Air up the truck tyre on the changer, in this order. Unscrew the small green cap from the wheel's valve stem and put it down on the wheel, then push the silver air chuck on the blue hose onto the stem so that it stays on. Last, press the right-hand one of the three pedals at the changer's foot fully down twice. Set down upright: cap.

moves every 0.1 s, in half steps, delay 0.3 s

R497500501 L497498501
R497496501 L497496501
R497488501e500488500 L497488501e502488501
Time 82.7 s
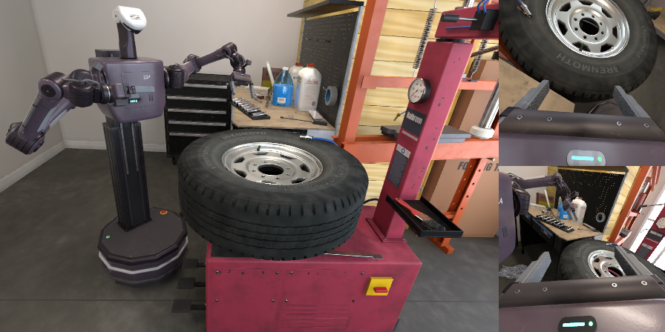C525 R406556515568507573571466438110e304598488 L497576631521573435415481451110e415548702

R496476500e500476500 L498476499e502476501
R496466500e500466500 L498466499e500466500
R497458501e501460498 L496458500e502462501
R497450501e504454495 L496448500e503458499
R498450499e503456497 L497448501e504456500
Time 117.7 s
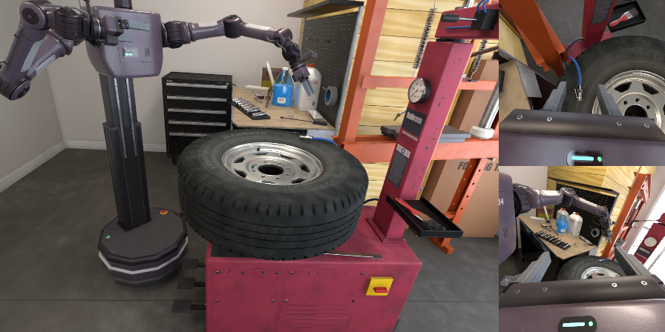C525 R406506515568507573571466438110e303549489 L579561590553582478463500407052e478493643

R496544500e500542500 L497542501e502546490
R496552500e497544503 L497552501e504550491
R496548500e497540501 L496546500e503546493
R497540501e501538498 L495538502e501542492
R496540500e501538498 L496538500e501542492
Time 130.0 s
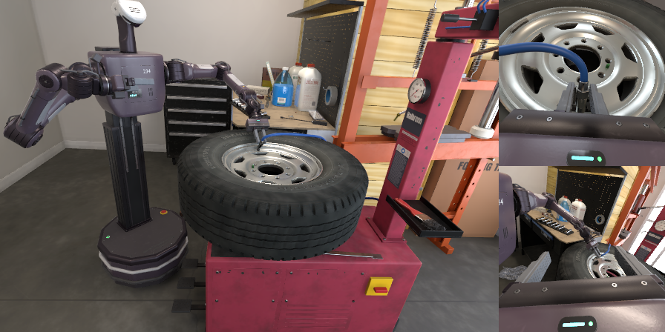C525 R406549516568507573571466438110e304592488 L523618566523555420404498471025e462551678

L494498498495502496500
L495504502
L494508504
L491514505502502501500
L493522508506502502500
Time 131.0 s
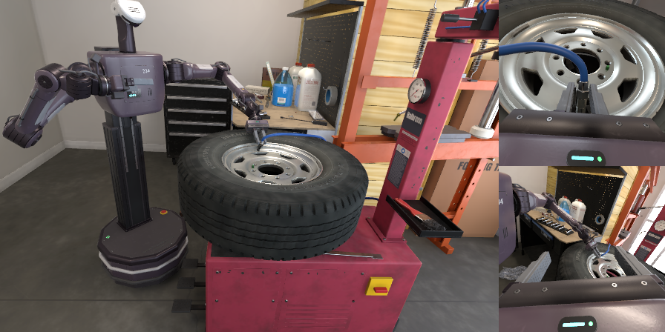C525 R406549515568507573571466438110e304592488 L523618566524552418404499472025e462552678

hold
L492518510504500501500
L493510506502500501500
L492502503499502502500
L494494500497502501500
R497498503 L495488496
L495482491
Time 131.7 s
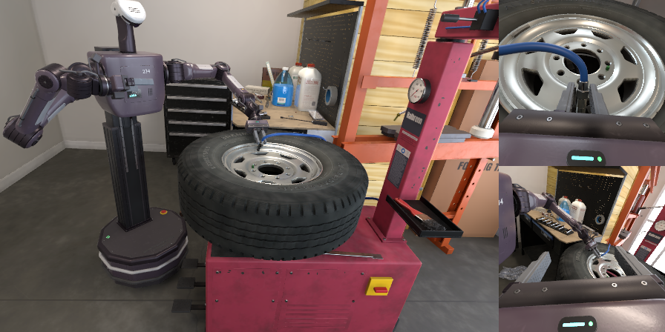C525 R406549515568507573571466438110e304592488 L523618566524551417404499471025e461552679

hold
hold
hold
L493488495497502497529
L493492497
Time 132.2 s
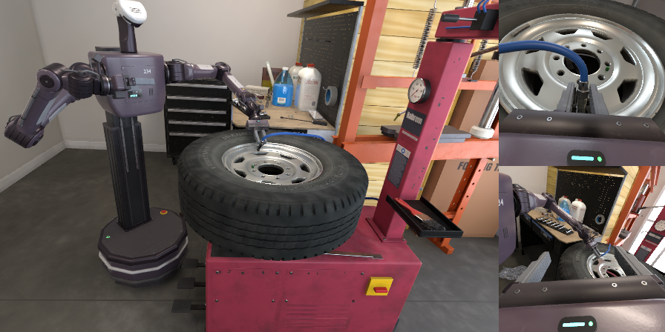C525 R407549516568507573571466438110e304592488 L523618566523552418404498471025e461552679

hold
hold
hold
hold
L497494497
hold
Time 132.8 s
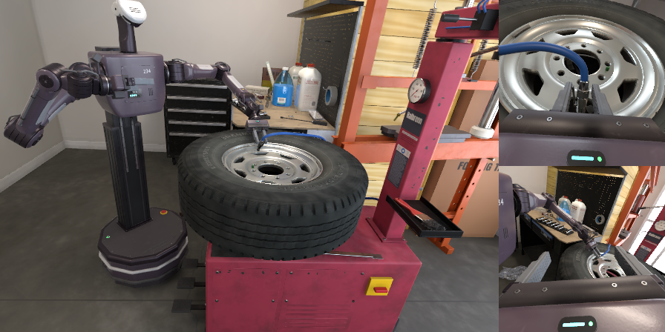C525 R406549516568507573571466438110e304592488 L523618567524551417404498471048e461552679

hold
hold
R496510499499502502460 L494490504
R498524495499506504460 L493484512
R501548492497512507460 L489474523
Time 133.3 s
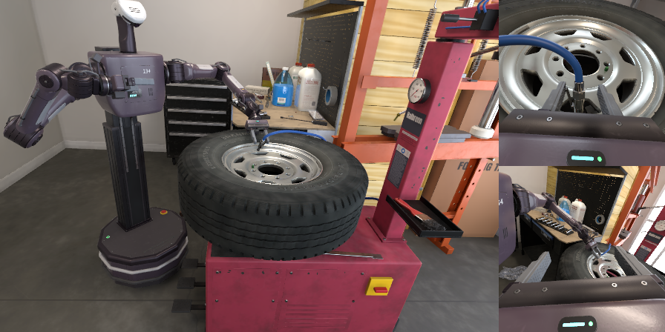C525 R406549516568507573571466438110e304592488 L522618566524551417404498472054e461552679

R503568488497516512500 L486464535
R503586486496520516460 L483454543
R506598485495524517460 L484444545498500499500
R508602484494524519460 L484434541496498499500
R507602481494524519460 L485422533494498498500e457518528
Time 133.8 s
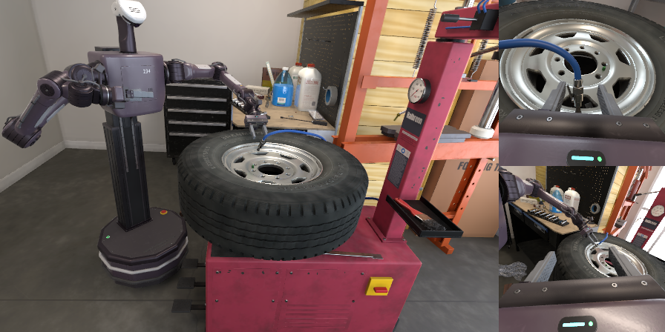C525 R408561513574514566567471432083e299594492 L520611572524550417404499472054e456552684

R506602481494524519460e477514536 L484412524493498497500
R506602481495524517460 L484406519491496496500
R507602481495524517460 L485406522491496496500
R505602483494524519467 L485404522489496496500
R505602483494524519500 L484402519488496497500
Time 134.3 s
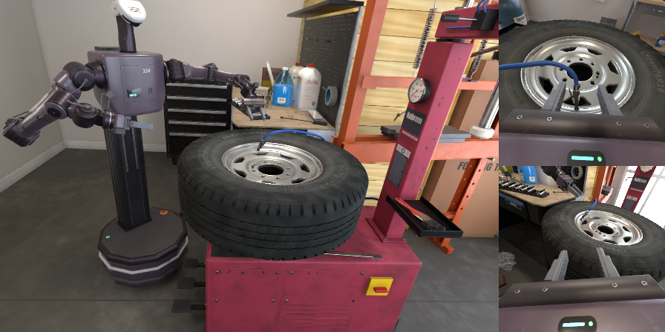C525 R410593508583532545553478418033e289598505 L516588582527545415405499469054e441557694

R505602483494524519500 L484402519491498496500e485514505
R504602480494524519500 L484402519491498496500e493514502
R504602480494526519500 L484402519491496496500e496510500
R503602482495526517500 L483404521491496496500e498508499
R500600483495524517500 L483402521489496496500e503506497
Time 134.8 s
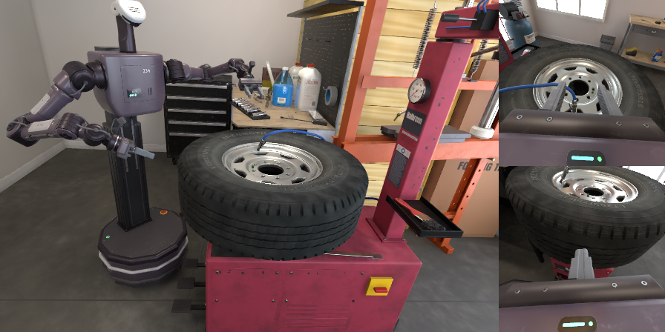C525 R412619503584547526538482409000e286600511 L513564588531536412406499467054e436560696

R500600483494524519500e515528532 L483402521489496496500e509502495
R501600481494524519500e519530533 L484404519491496496500e516498493
R501600481495524517500e519526527 L484404519491496496500
R503600482495524517500e516512502 L484402519489496496500
R501600481495524517500e518500477 L483402521491496496500
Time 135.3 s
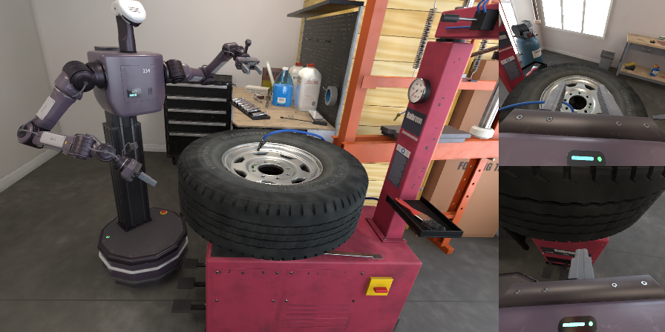C525 R413647498578562505519483403000e288607519 L509538594536527411407499463054e435562696

R499600480494524519500e522498466 L481402520491496496500
R498600482494526519500e534504464 L482402519489496496500
R498598482495526517500e541508467 L484404519491496496500
R498588482496522516500e546510471 L484412519491498496500
R500574485495518513500e546510477 L485426516493498497500
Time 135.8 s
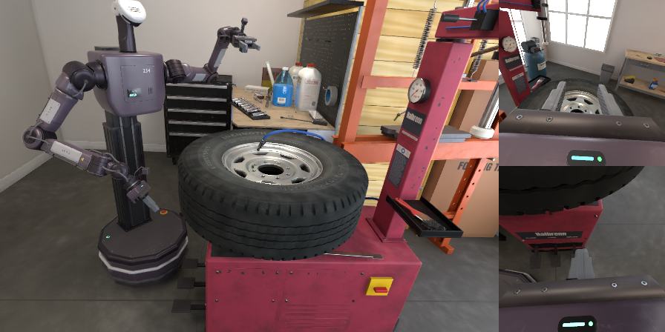C525 R414678493563576483498480402000e295610516 L504509600541516410409498459054e444558693

R499550491496512509500e536508486 L489446511494498498500
R498530495498508506500e523504492 L491466507
R497514497 L492484503
L496494500
hold
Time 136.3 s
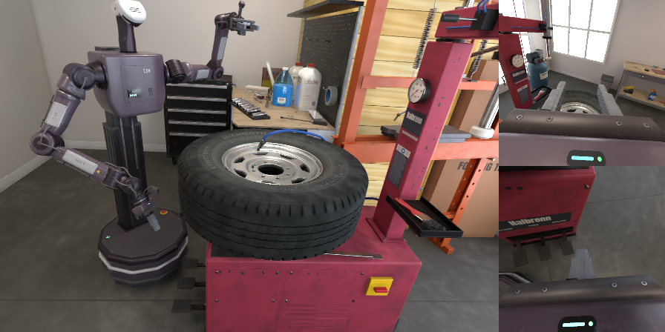C525 R414696489550582472486476404000e305612511 L502492604542510410410498457054e451552688

hold
hold
hold
R497498501
hold
R496498499 L496500499
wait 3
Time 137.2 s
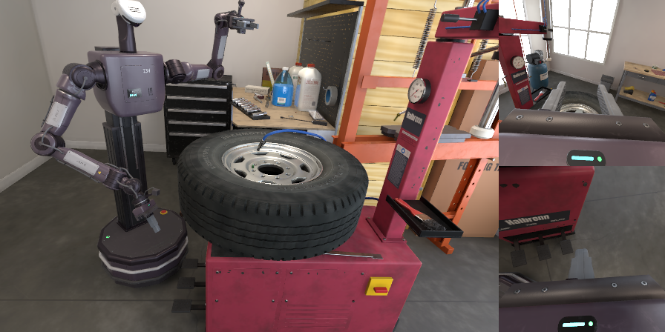C525 R414697489550582472486476404000e305612511 L502491604542510410410498457054e451552688

R498502499
R498506499e502508501 L496504500e497508501
R499512502e502514501 L496512500e497516501
R499518502e500522500 L496518500e500522500
R498526499e500528500 L496524500e501528498
R498532499e500534500 L496530500e501536498
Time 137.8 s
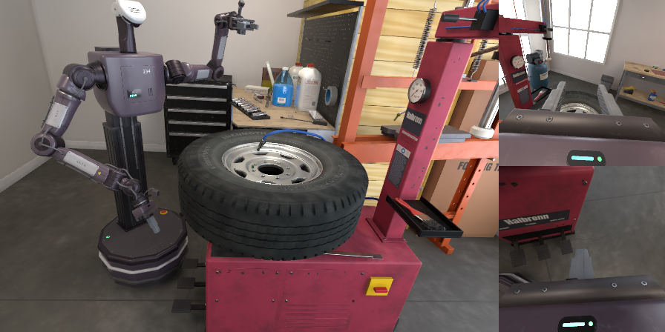C525 R414698489550582472486476404000e305613511 L502493604543510410410498457054e451552688

R498538499e502538501 L496536500e500540500
R498544499e504542500 L496542499e495544502
R497550501e506544500 L496548499e491548505
R499546502e504542501 L496546500e494546504
R500538500e502540501 L496538500e500542500
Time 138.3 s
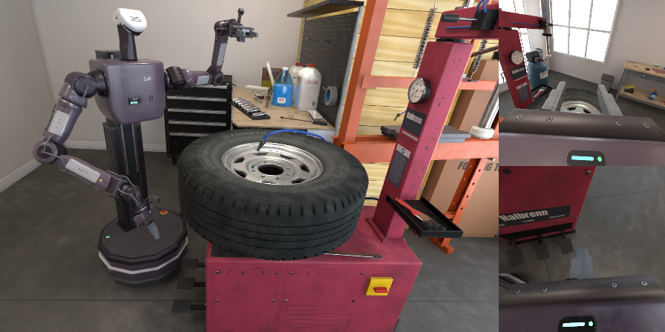C525 R414709489550582472486476404000e306623511 L502503604543510410410498457054e450563689

R498536499e500540500 L497536501e503540499
R498538499e500540500 L498536499e503540499
R498538499e502540501 L496538499e500540500
R498536499e500540500 L496536499e500540500
R497538501e500540500 L496536500e500542500
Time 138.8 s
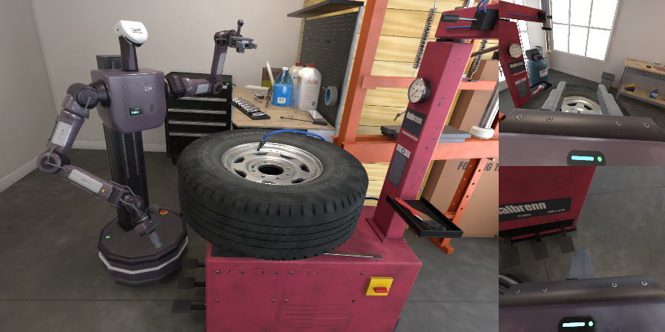C525 R414720489550582472486476404000e306635511 L502515604542510410410498457054e449575689

R497542501e503540499 L496540500e500544500
R500540500e503540499 L496540500e500542500
R500536500e502540501 L497536501e500540500
R498536499e500540500 L496534500e500538500
R498540499e502542501 L496538499e500542500
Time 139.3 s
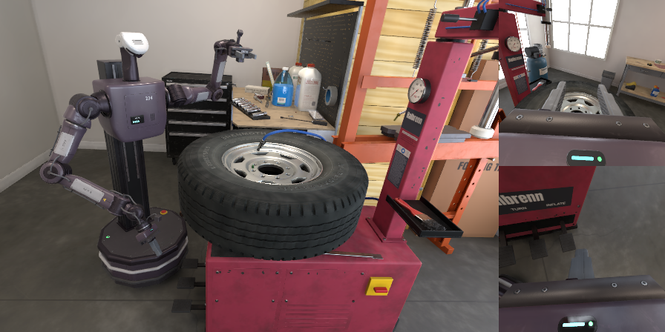C525 R414732489550582472486476404000e306646511 L502526604543510410410498457054e449586689

R498540499e502542501 L496540499e500542500
R500538500e502540501 L498538499e500542500
R499538502e501540498 L497536501e500540500
R498540499e501542498 L496538500e500542500
R498540499e500542500 L496540499e503544499
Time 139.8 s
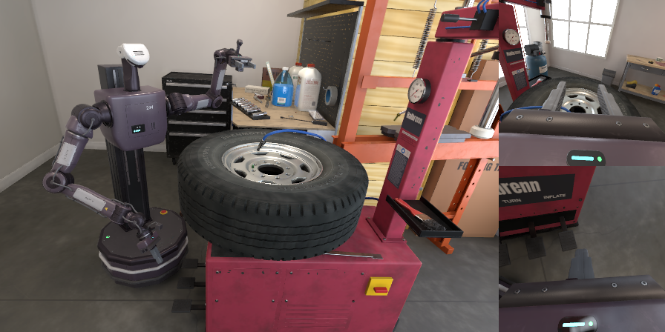C525 R414743489550582472486476404000e306657511 L502537604542510410410498457054e449597689

R498542499e502542501 L496540499e500544500
R499540502e502542501 L496538500e500542500
R500540500e502542501 L496538500e500542500
R498538499e500540500 L497538501e501542498
R498538499e500540500 L498540499e500542500
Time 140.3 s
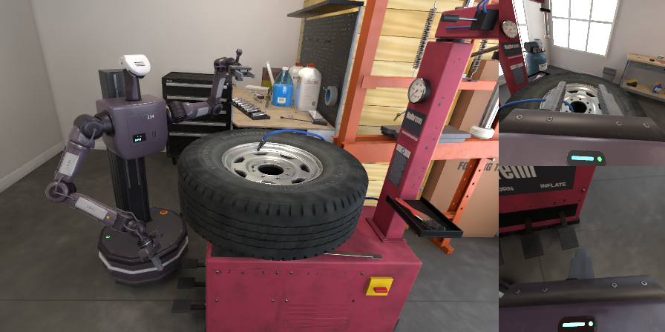C525 R414754489550582472486476404000e306668511 L502549604543510410410498457054e449609689

R498540499e502540501 L496538499e499542502
R499538502e502540501 L496536500e500540500
R499536502e500540500 L497534501e500540500
R498540499e500542500 L497538501e500542500
R498542499e503542499 L496540499e500544500
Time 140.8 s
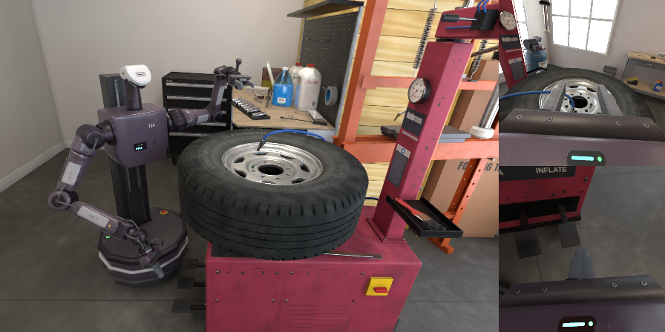C525 R414765489550582472486476404000e306679511 L502560604543510410410498457054e449620689

R500540500e503540499 L496538499e500542500
R500536500e500540500 L498536499e500540500
R500538500e500542500 L497538501e500542500
R498542499e500542500 L496542500e500544500
R498540499e500542500 L496538500e501542498
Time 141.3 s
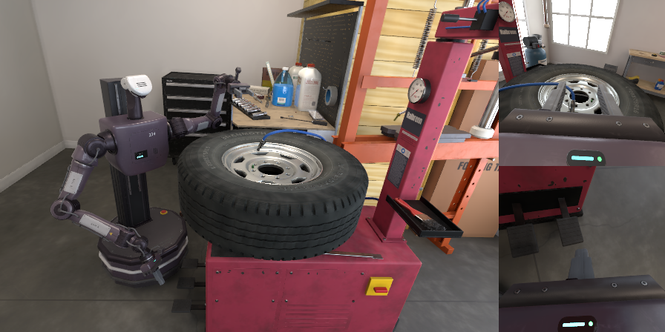C525 R414776489550582472486476404000e306691511 L502571604543510410410498457054e449631689

R500534500e498540499 L498532499e506538496
R499526502e496538499 L498526499e509532493
R500520500e498526499 L496518499e506524496
R498512499e500514500 L496510500e501516498
R498506499e502506501 L496504500e497508501
